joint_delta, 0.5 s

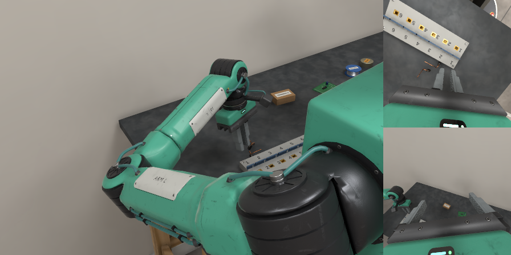R joints 31 69 29 134 -98 95 14, 441 -420 1337, 87 16 -47, 29 -93 21, 110. L joints 62 8 -71 89 -107 101 -93, 516 -75 920, -18 -8 -98, -20 98 -4, 16. Torso joints 675. Camera -109 493 1601, 67 -44 -59, -58 -81 -6

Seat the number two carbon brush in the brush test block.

R501501498500501498501500 L527452425492425482426500
